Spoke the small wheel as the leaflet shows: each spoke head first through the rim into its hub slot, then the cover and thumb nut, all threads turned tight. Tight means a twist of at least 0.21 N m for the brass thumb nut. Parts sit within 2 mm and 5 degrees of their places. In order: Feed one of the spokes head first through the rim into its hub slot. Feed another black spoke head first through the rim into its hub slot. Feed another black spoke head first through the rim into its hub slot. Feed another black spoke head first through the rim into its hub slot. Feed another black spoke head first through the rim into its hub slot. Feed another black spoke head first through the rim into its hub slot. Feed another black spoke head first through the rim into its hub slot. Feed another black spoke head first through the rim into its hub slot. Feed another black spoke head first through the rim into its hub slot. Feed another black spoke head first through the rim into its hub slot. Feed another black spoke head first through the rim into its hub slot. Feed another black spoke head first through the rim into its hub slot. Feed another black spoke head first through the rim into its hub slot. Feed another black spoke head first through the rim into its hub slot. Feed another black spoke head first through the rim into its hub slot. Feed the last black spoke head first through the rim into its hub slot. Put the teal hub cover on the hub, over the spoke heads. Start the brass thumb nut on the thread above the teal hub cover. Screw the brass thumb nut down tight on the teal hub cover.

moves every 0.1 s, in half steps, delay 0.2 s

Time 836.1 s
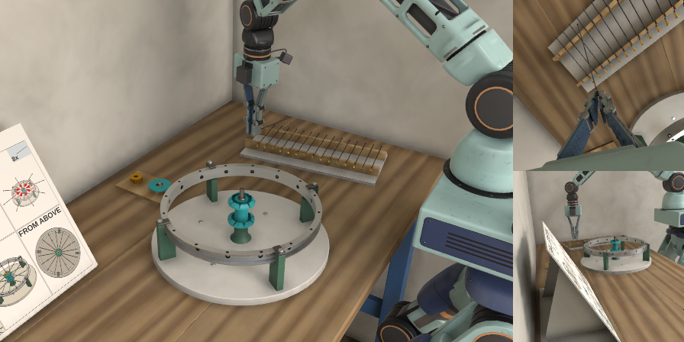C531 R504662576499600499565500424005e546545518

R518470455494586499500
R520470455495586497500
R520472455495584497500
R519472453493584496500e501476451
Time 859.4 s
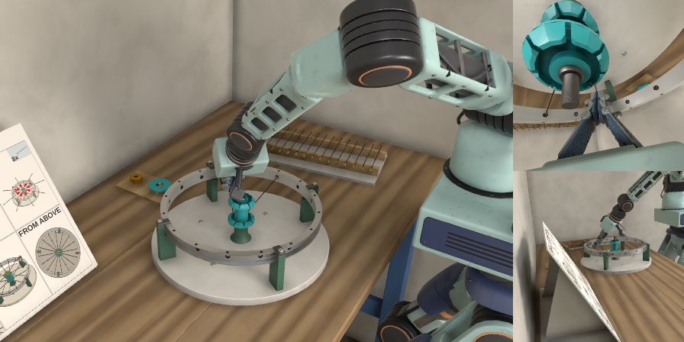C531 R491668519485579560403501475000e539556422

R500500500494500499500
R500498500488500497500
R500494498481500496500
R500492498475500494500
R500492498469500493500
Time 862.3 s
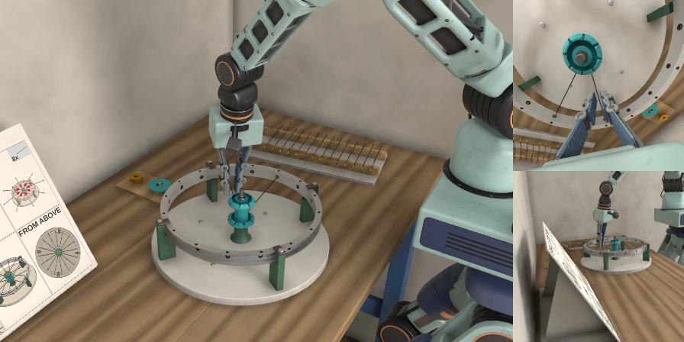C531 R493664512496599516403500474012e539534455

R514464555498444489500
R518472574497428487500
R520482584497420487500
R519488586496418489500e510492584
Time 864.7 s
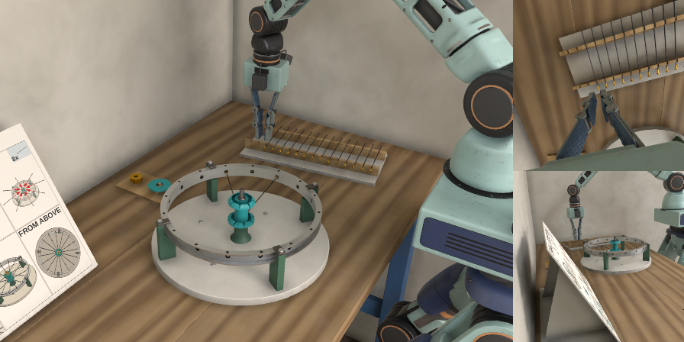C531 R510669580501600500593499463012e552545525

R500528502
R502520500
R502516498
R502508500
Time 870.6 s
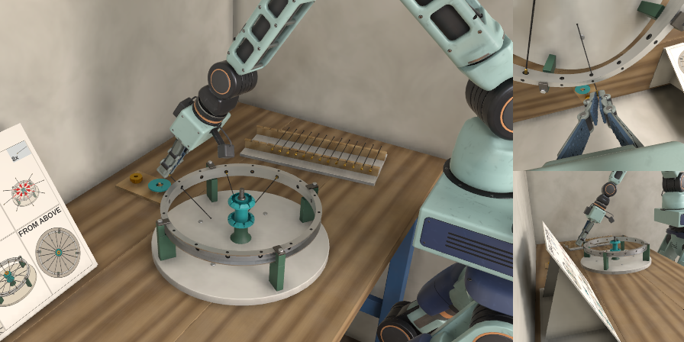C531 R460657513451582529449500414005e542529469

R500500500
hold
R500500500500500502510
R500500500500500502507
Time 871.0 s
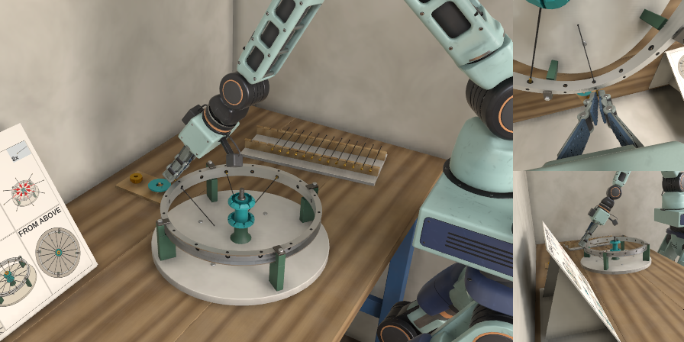C531 R463658512449581530450501414005e542529470

hold
hold
R502498498
R517488489
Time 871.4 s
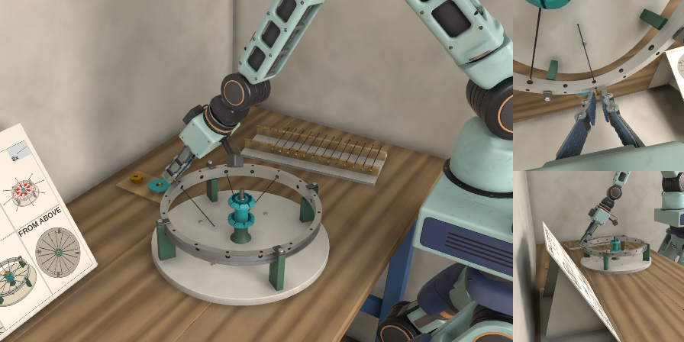C531 R463658512449580530450500414013e542529471

R533480481502500500500
R545494475
R545518473502500502500
R538538476
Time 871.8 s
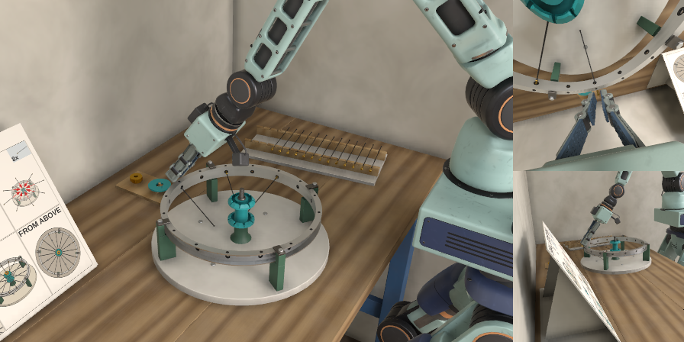C531 R468655509448580530450500414013e547525469

R526548483
R508550494500500500500
R493542505
R490526506500500502500
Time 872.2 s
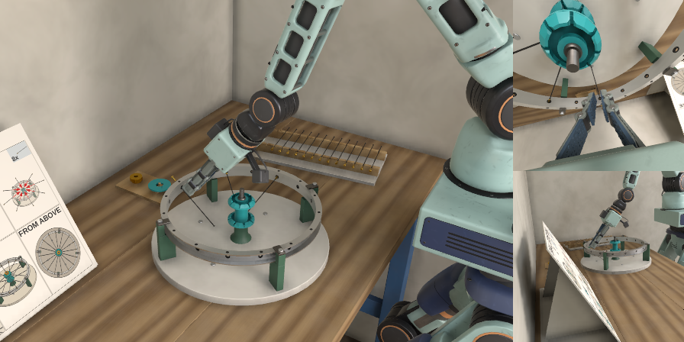C531 R475663505447579531450500414013e544527470

hold
R500500500500500500500
hold
hold
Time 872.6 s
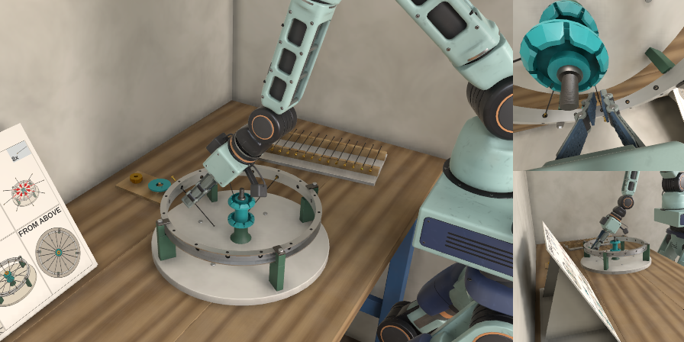C531 R473669506447579531450500414013e540532473

R500500500500500500487
hold
hold
hold
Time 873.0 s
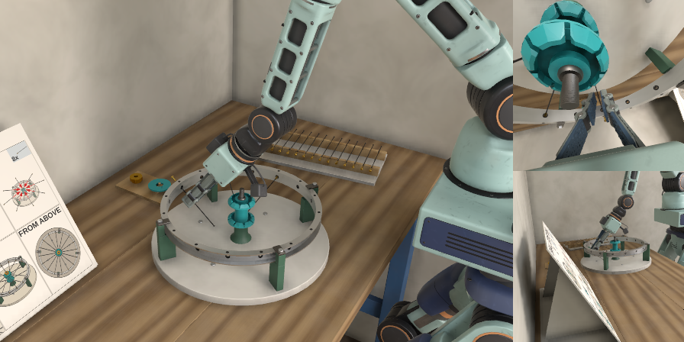C531 R474669506447579531450500414009e540532473

hold
hold
hold
hold
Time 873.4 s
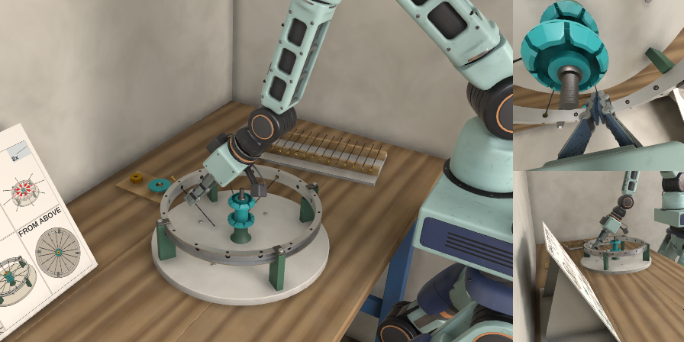C531 R473669506447579531450500414000e540532473

R500498500499500496500
R502496500494500490500
R502494500489500483500
R502494500487500476500
R501492496484500472500
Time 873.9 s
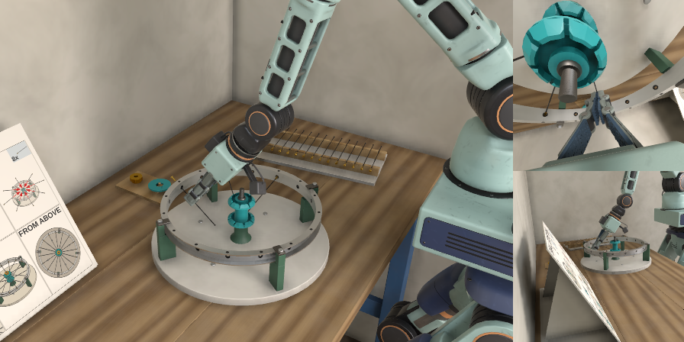C531 R474668506450581530450500414000e540531472

R501490496482500469500
R500490500480500469500
R502490500482500469500
R502490500484500472500e479522493
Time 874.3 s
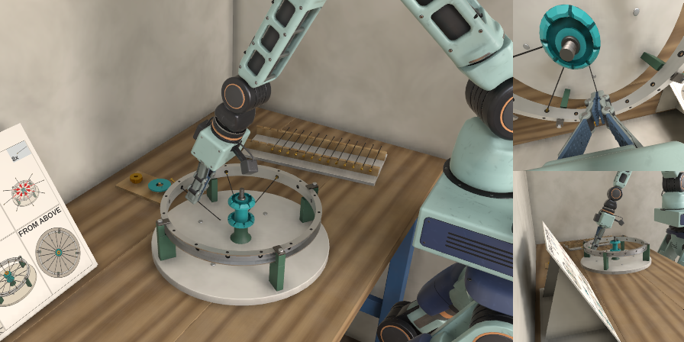C531 R474666505470594518450500414000e540531467

R504492499485500476500
R510496494489500483500
R514498493494500490500
R517500489
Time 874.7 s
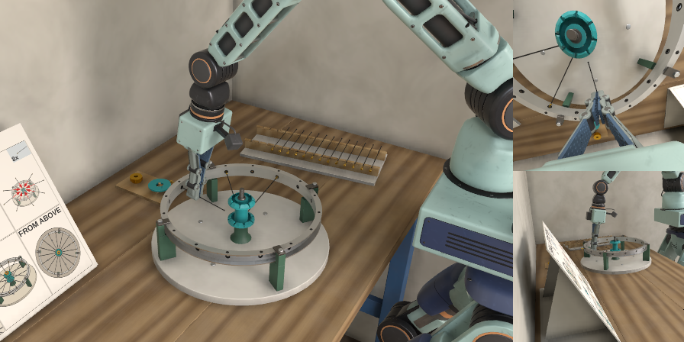C531 R475664505488599507450500414000e537534467

R514502491
R514504491502500502500
R512504492503500505500
R508506494506500508500
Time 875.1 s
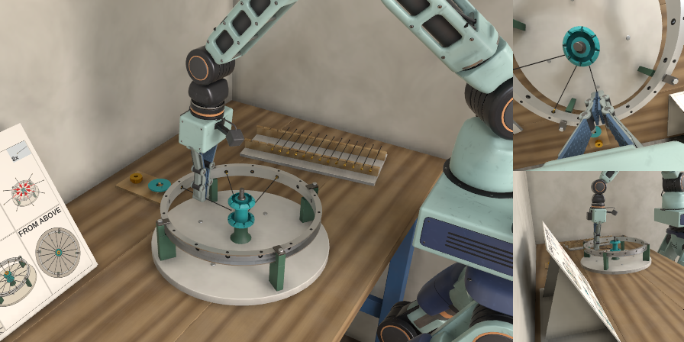C531 R478664504493600504450500414000e537534467

R503508497506500510500
R502504498503500507500
R502502498
hold
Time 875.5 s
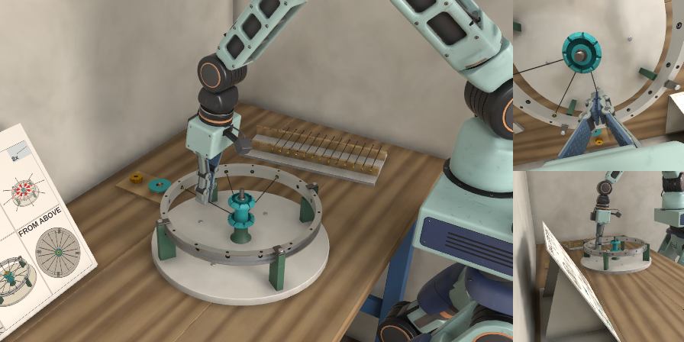C531 R479665503486599509450500414000e540531466

hold
R502502498500500500510
R502502498500500500506
hold
hold
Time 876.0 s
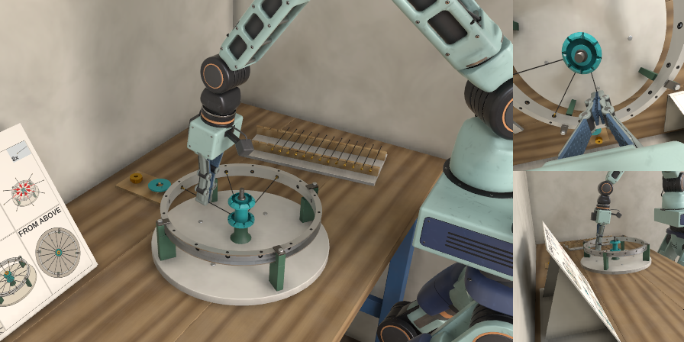C531 R479665502486599508450500414006e540531466

R503490503
R509476504500496498500
R525466524503482497500
R547464556504462493500
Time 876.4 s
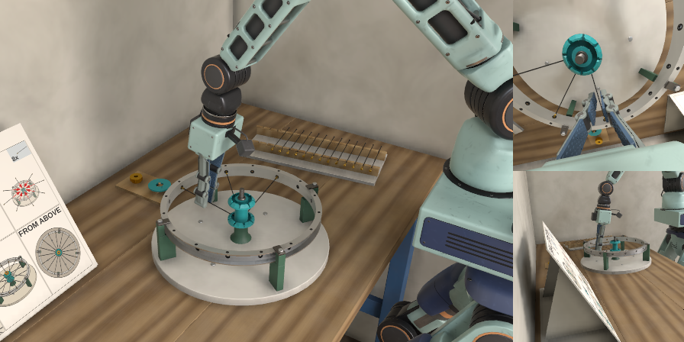C531 R480664503486599508450500413012e541530466

R562462586504444491500
R565460603505434489500
R560464614505428487500e534484575
R555476619503422488500e523498577
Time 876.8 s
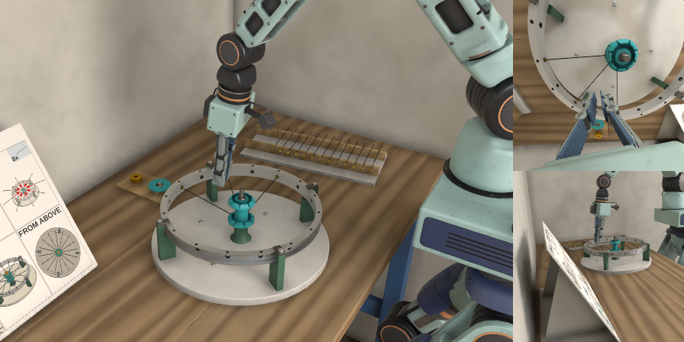C531 R491656517488599507481505402012e550522479

R551492627503418488500e515510588
R548512624503420488500e508524592
R545524627500418490500e504536597
R543530625500418492500
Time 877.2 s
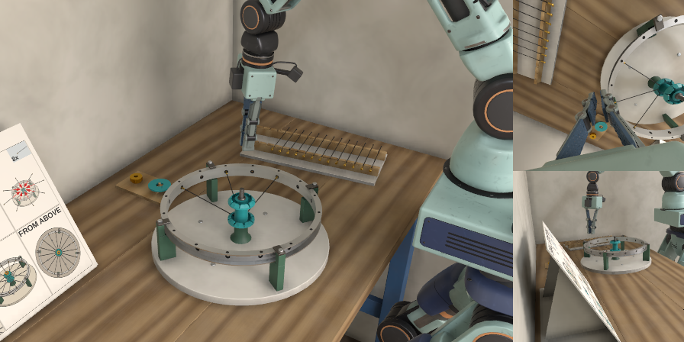C531 R502651540493600504532506406012e554523493

R543536618500422492500
R538548603499432494500
R526552576501452496500
R512544538500476500500
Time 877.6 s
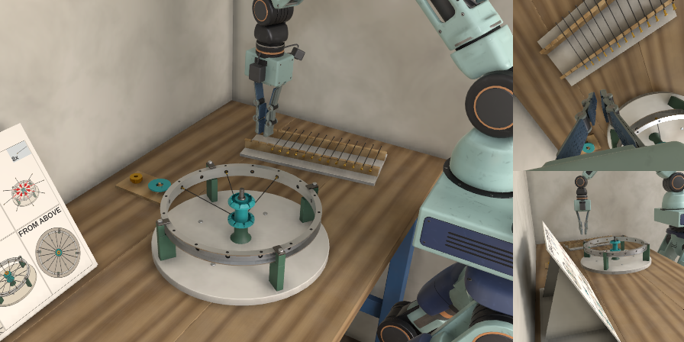C531 R511658567499600500581501442012e555532514

R502528511502490500500
R500512502
hold
hold
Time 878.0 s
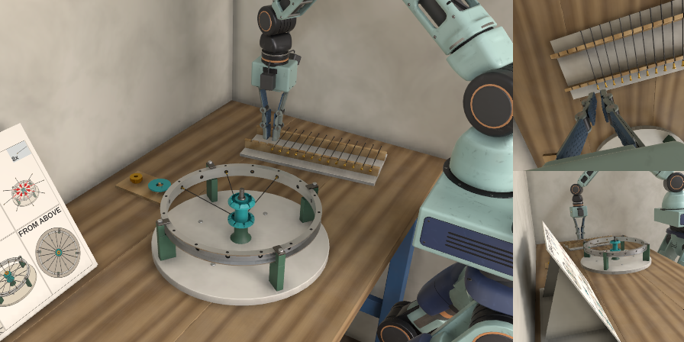C531 R515667578501600499593499463012e555541525

hold
hold
R500516500
R500534502
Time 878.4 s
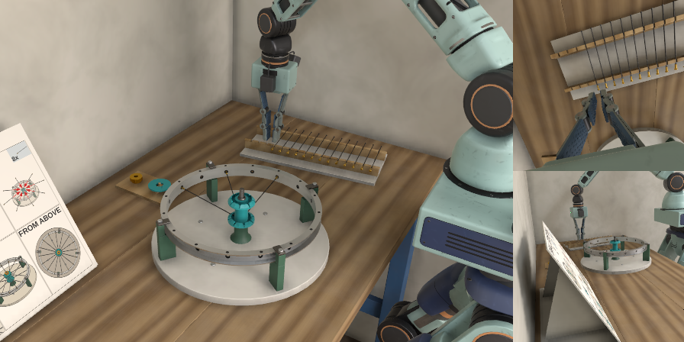C531 R515667578501600500593499463012e555541525

R500536502
R500528500
R500518498
R502516498
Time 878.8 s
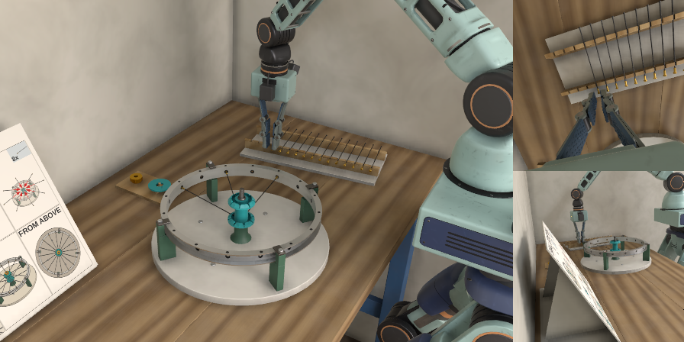C531 R515674578501600500593499463012e554544526

R502510498
hold
hold
hold
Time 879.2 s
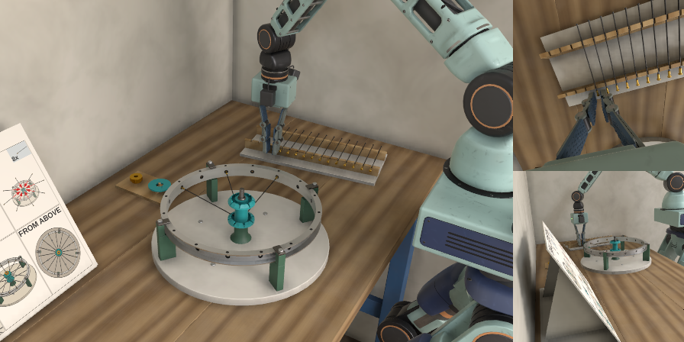C531 R515676578501600500593499463012e553546527

R500500500500500500488
hold
hold
hold
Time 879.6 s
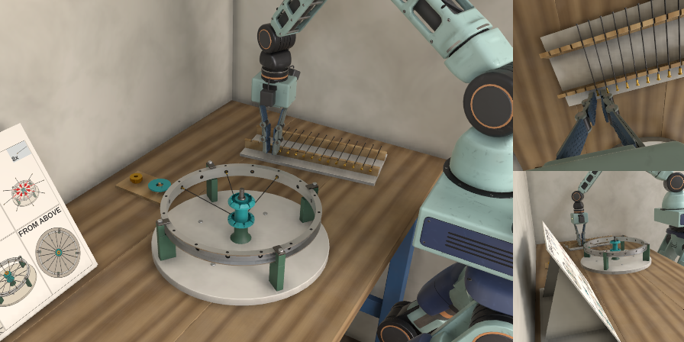C531 R515676578501600500593499463010e553546527

hold
hold
hold
hold
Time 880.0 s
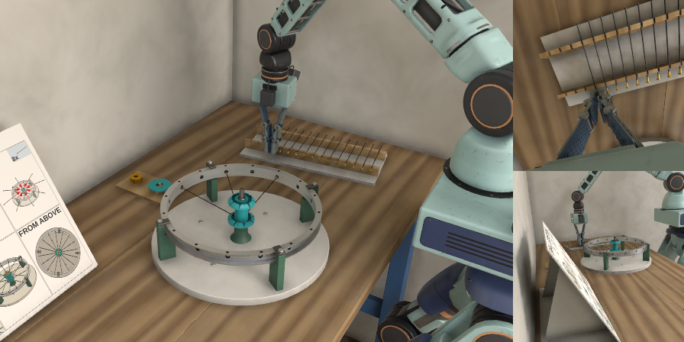C531 R515676578501600500593499463005e553546527

R500494500
R498484498
R489464487500502502500
R473450473500504502500
R448442447500510502500
R429446424500514502500e477468437
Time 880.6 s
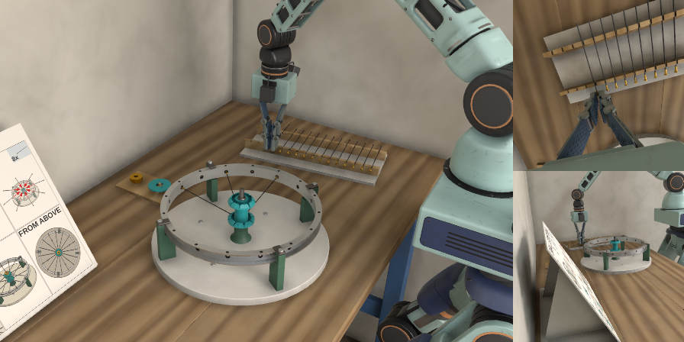C531 R513671576500600500592500462005e554541524

R419450416499514504500e472472434
R416452411499516504500
R418458411499518504500
R416462411499518506500
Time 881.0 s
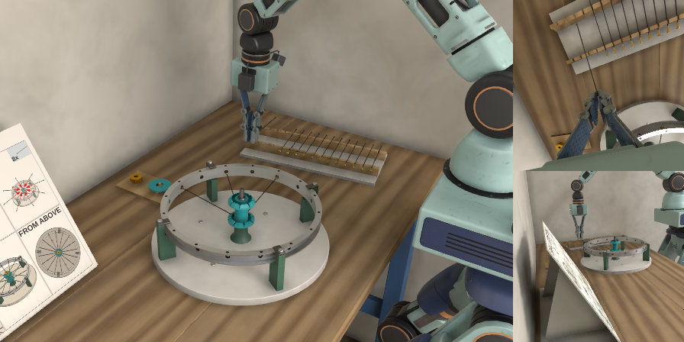C531 R498659559497600501588503453005e549534510

R414464409496518507500
R417468407496518507500
R417472407496518507500
R413476404496520509500
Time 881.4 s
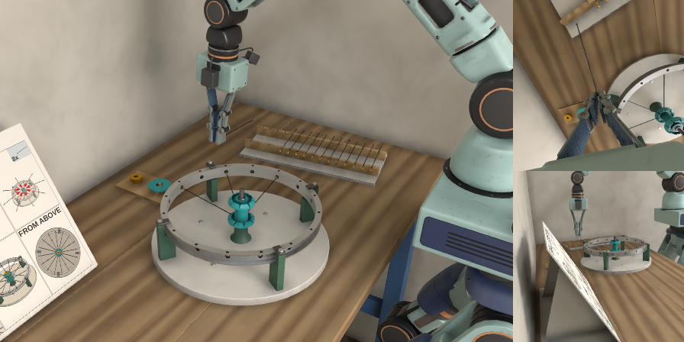C531 R481651542494600500581505442005e546532501

R415482403494522509500
R416484401494524509500
R417488403494524509500e471518448
R417490403492526508500e471524448
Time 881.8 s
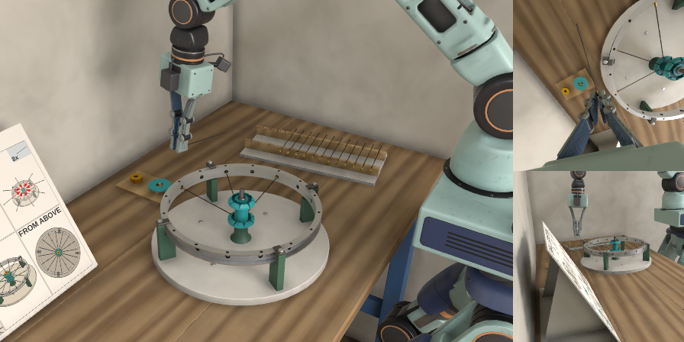C531 R460645518487599499569508428005e539534488

R416490399490530510500
R416494399490532510500
R416498399487534511500
R423506405487534511500
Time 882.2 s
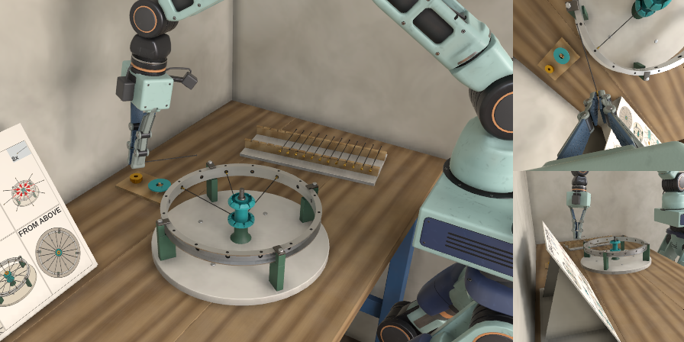C531 R444643499482598497554507416005e534539479

R441518419488530509500
R461530438490522508500
R485530468494514507500
R502524490497506503500
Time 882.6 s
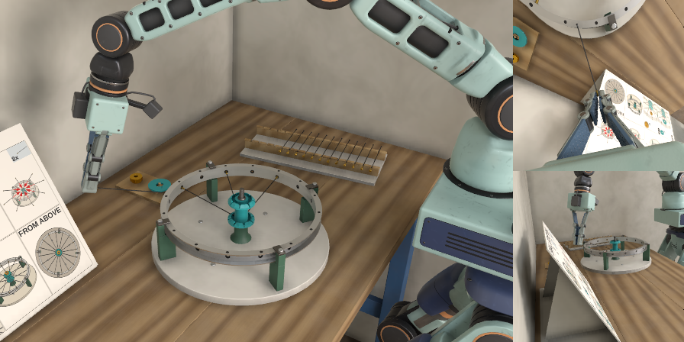C531 R427646476474596494529502404005e527549469

R508512502
R503504503
R500500500500500500500
hold
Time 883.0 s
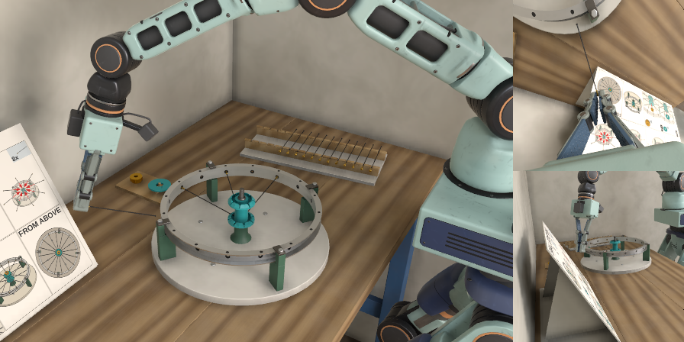C531 R427650473471595493525500403005e527548468

R502500500
R508504502
R514506503
R518506504
R519506504
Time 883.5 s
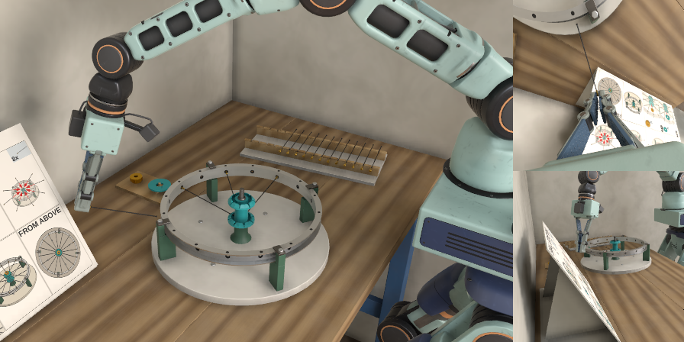C531 R428651473471595493525500403005e528547468

R518506504
R513504505
hold
R504502501
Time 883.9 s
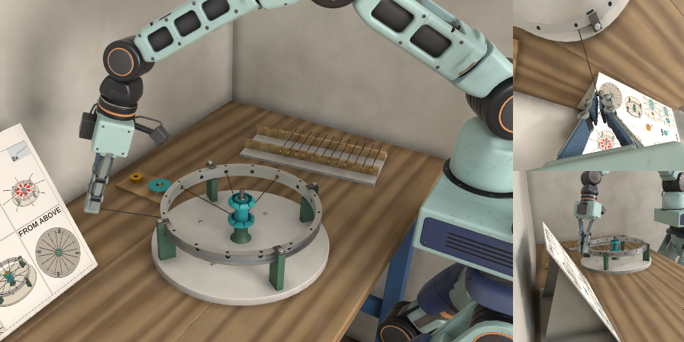C531 R431652474471595493525500403005e529545469

hold
R500500500
R502500500500500502500
R521500507498500508500
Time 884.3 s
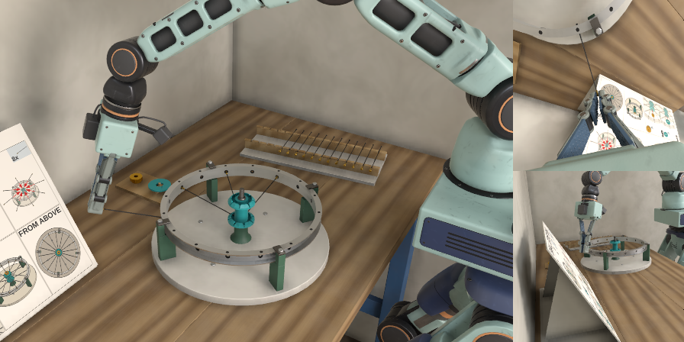C531 R432652475471595493525500403005e529544469

R542500512497500514500
R562502516494500519500
R572510518493500523500
R568514518493500521500
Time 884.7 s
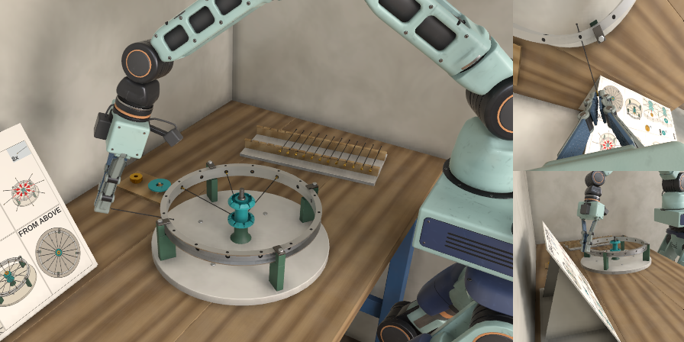C531 R437652476465593491525500403005e533539471

R556518515494500517500
R550522514494500515500
R542520512495498513500
R533514508497498512500
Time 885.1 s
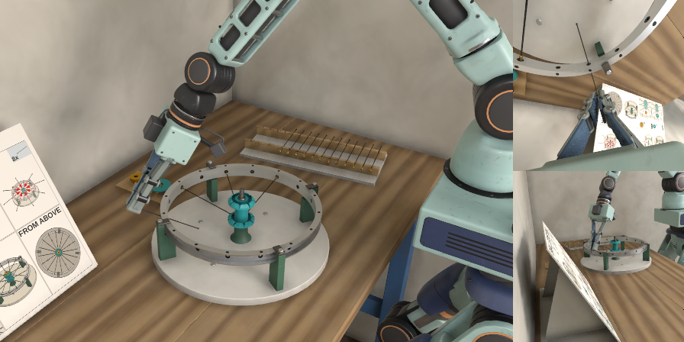C531 R452656480449585487525500403005e546530495

R516508502498500508500e518518566
R506502499e509512533
Re503502507
R500500500
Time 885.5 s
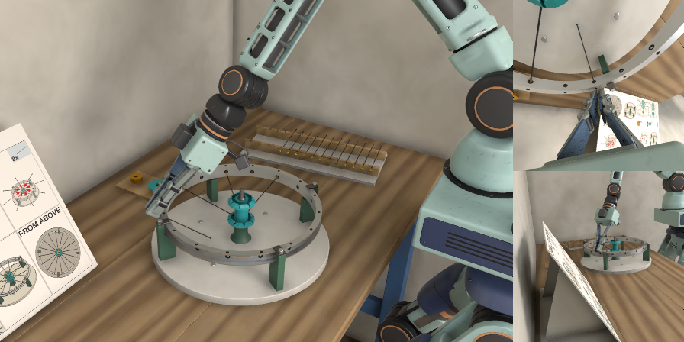C531 R458659481443581486525501403005e549533508

R500500500500500500510
R500500500500500500507
hold
hold
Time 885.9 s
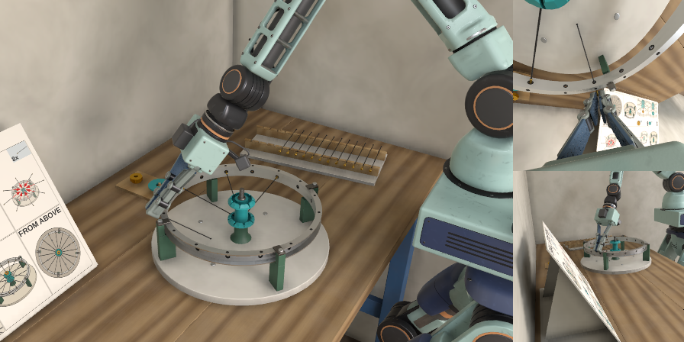C531 R458659481443581485525500403007e550534509

R504496501
R521486505500500502500
R539480509
R550498515500500502500e537496537
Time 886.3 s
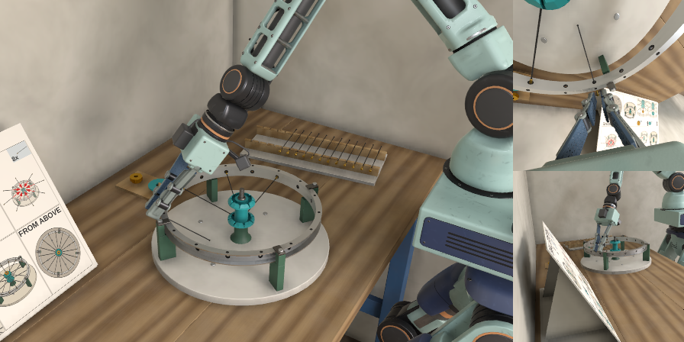C531 R459658481443581485525500403013e552532511

R552522514e529516554
R543540510498498502500e516536563
R529548507497498503500e503548560
R506548501e486550542
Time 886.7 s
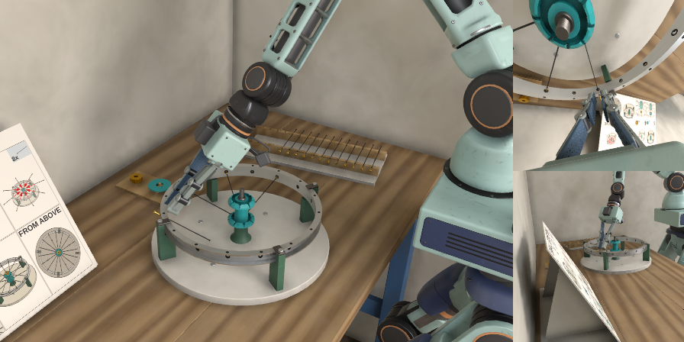C531 R470659484442580485525500403013e558535521

R490542498e478544524
R491524496e484526509
Re496508501
hold
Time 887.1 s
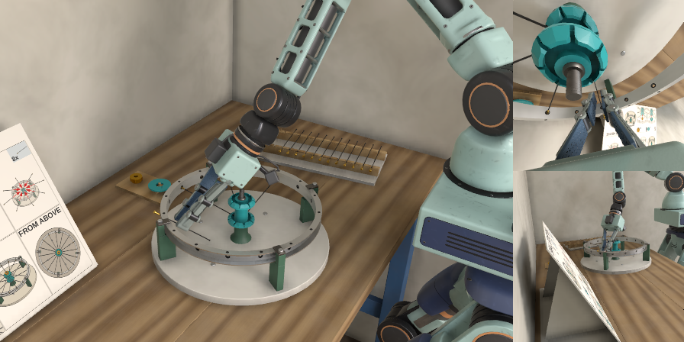C531 R471668484441579484526500403013e555543527

hold
R500500500500500500487
hold
hold
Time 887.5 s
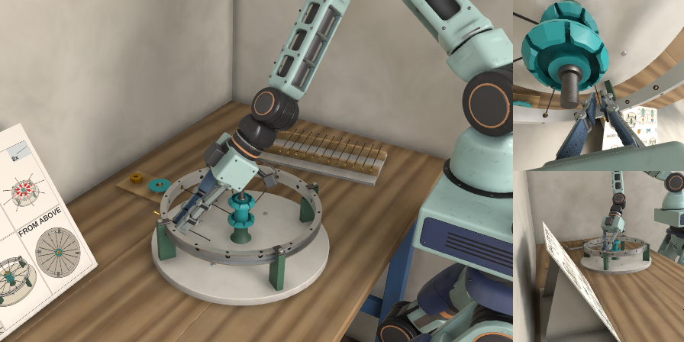C531 R471669484441579484526500403013e555544527

hold
hold
hold
hold
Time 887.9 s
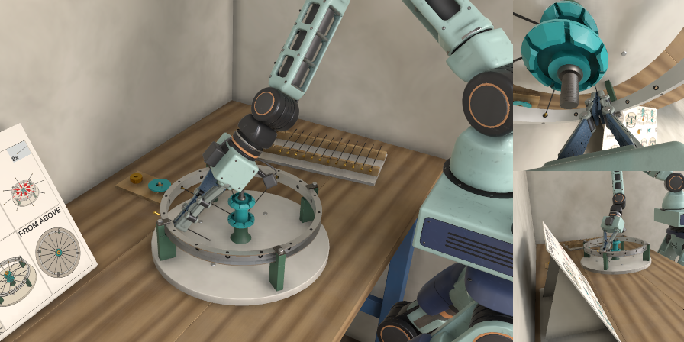C531 R471669484441579484526500403000e555544527

hold
R500500500501500496500
R502500500502500490500
R502498500506500483500
R502496500508500475500
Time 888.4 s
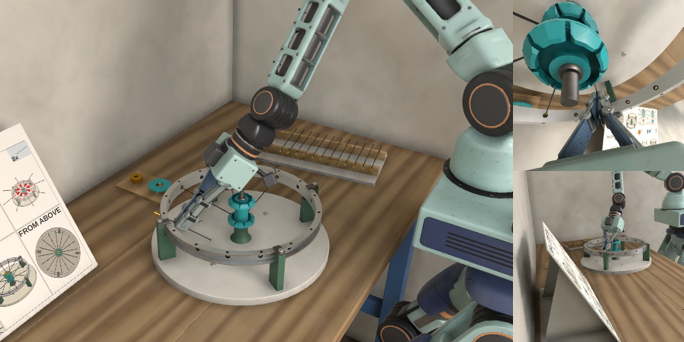C531 R471669484442580484526500403000e554543526

R500494500508500475500
R498492500507502477500
R498492500507502479500
R496492499507500477500
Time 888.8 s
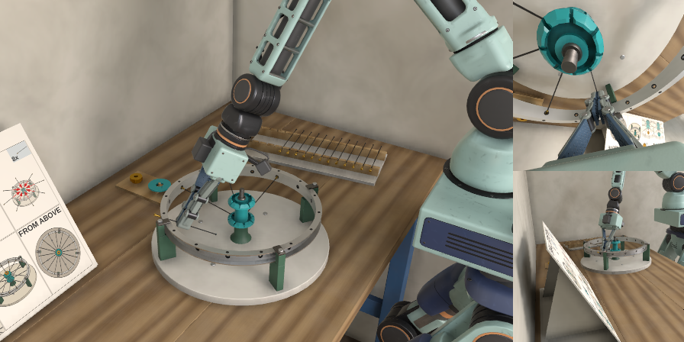C531 R472667484459590488526499403000e546530496

R500490500508500473500
R500490500509500469500
R502490500509500469500
R503494503508500473500
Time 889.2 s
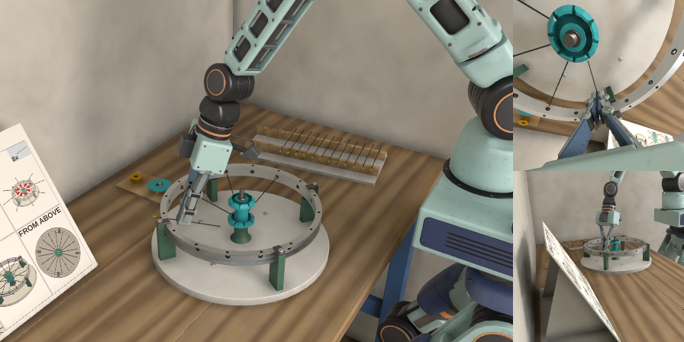C531 R471665484474596492526499403000e542529476

R509496504506500481500
R516500504504500491500
R519502504
R518502504
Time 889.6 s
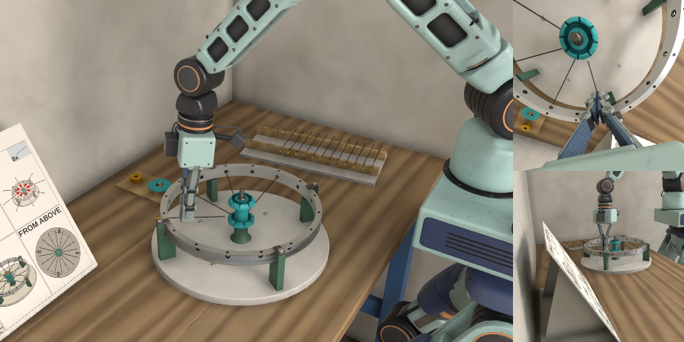C531 R473664485491600497526500403000e538533464

R516504504500500502500
R514504503499500506500
R508506502498500510500
R504506501495500511500
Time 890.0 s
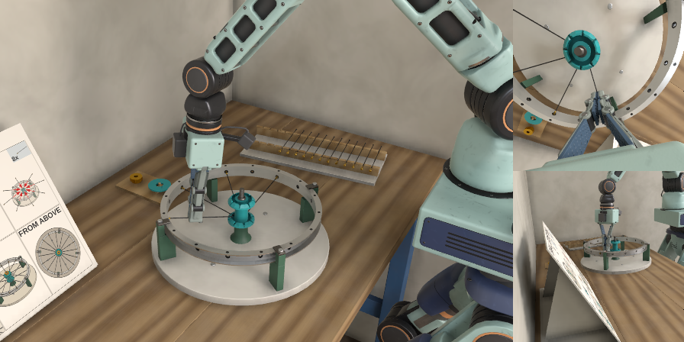C531 R477664486489599497526500403000e540531465

R504504501
hold
hold
R504502501500500500510
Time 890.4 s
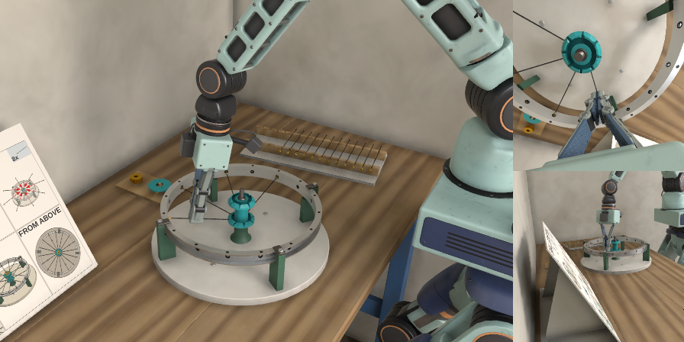C531 R477665486484599495526500403000e541530468

R504502501500500500506
hold
hold
R501492504
